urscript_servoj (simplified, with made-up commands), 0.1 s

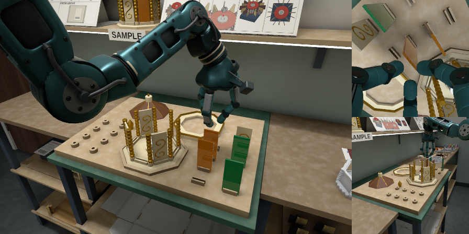R joints 47 13 100 -24 -82 -140, 340 -332 958, 4 2 -100, -1 100 1, 21, tips 0 -19 153, 16 9 153, -16 9 152. Torso joints 811. Base. Camera -156 -240 1242, 87 1 -49, 0 -100 -1
servoj([0.8123, 0.2236, 1.7468, -0.4246, -1.4266, -2.4377])
rq_move(219)
set_thumb([0.000, -0.019, 0.153])
set_index([0.016, 0.009, 0.153])
set_middle([-0.016, 0.009, 0.152])
set_torso([0.811])
set_base([0.000, 0.000, 0.0000])

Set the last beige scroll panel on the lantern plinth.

servoj([0.8780, 0.3545, 1.5258, -0.3856, -1.3011, -2.5108])
rq_move(218)
set_index([0.016, 0.010, 0.153])
set_middle([-0.017, 0.010, 0.152])
set_base([0.000, 0.000, 0.0003])
